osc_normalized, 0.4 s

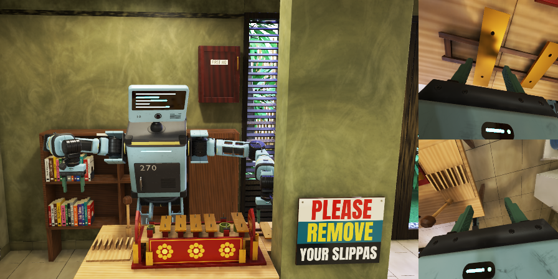R 480 -368 1013, 0 0 -100, 0 -100 0, 70. L 417 580 810, 0 0 -100, -5 -100 0, 67. Base. Camera 2189 156 1538, -98 7 -17, 7 100 1

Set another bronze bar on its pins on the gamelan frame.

[0.000, 0.000, 0.000, 0.000, 0.000, 0.000, -0.27, -0.004, 0.025, -0.031, 0.000, 0.000, 0.000, -0.21, 0.000, 0.000, 0.000]
